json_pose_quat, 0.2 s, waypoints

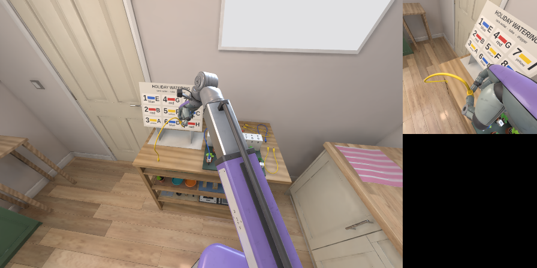R 471 436 1287, -44 8 -89, 67 70 -27, 0, tips 17 38 103, 19 60 104, 7 32 70, -8 29 63, -17 31 56. Base. Head 18 43. Camera 35 199 1686, 70 23 -68, 31 -95 0
{"arm": {"position": [0.471, 0.436, 1.287], "rotation": [0.224, -0.386, -0.893, 0.053], "gripper": 0.000, "thumb": [0.017, 0.038, 0.103], "index": [0.019, 0.060, 0.104], "middle": [0.007, 0.032, 0.070], "ring": [-0.008, 0.029, 0.063], "little": [-0.017, 0.031, 0.056]}, "base": [0.000, 0.000, 0.000], "head": [0.320, 0.744]}

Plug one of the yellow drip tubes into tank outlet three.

{"arm": {"position": [0.479, 0.378, 1.277], "rotation": [0.254, -0.397, -0.881, 0.029], "thumb": [0.020, 0.055, 0.091], "index": [0.023, 0.045, 0.094], "ring": [-0.008, 0.029, 0.062], "little": [-0.017, 0.031, 0.057]}}
